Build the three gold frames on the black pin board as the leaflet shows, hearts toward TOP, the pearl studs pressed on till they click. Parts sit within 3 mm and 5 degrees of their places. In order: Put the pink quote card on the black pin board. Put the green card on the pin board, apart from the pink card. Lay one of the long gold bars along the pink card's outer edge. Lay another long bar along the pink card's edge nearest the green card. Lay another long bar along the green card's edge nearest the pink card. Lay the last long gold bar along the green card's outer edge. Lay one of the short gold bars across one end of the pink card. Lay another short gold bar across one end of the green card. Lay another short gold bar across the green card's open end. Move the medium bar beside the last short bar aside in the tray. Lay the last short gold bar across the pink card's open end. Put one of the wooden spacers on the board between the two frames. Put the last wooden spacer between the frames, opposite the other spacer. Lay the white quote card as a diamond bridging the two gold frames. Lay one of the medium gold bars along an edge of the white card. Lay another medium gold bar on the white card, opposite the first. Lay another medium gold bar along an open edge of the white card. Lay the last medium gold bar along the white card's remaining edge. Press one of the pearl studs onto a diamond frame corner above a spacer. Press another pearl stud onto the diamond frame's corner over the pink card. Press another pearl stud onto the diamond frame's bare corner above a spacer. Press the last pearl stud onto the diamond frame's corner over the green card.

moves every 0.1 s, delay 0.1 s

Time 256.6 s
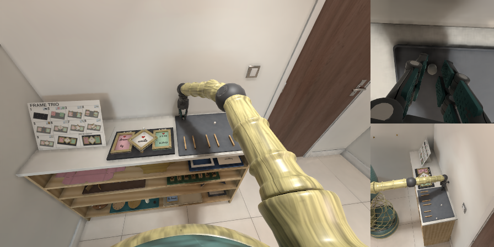C540 R499670474500600500599500486025e545570371 E491540

R500505500
R500501500
hold
R500499500500500500475
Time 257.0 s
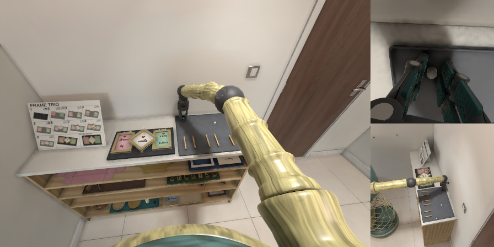C540 R499674474500600500599500486025e544572371 E491540

hold
hold
hold
R500498500
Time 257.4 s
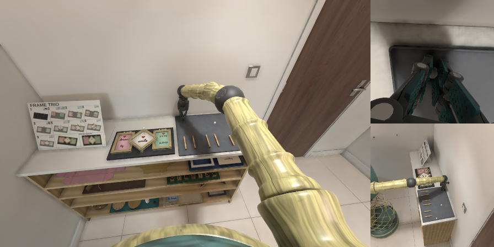C540 R499674474500600500599500486011e544572371 E491540

R500493500
R500486500
R500473499
R498463498
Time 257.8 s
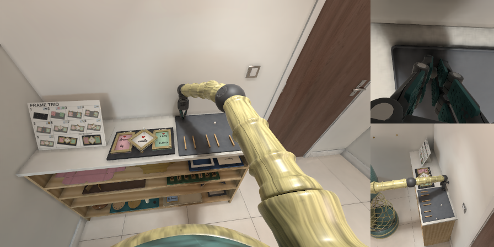C540 R499671474500600500599500486010e545570371 E491540

R493463494500501500500
R486471489499502499500
R476481483499502499500e497480496
R468490477499502500500
